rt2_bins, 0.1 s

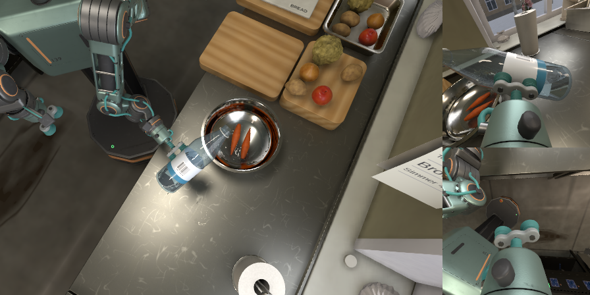R 462 -20 377, -2 11 -99, 84 -53 -8, 40. L 585 260 198, 85 45 -29, 27 -83 -49, 0. Camera 864 306 1093, -28 9 -96, 29 96 1

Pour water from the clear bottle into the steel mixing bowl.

0 128 128 128 128 128 128 0 140 127 128 141 133 128 255
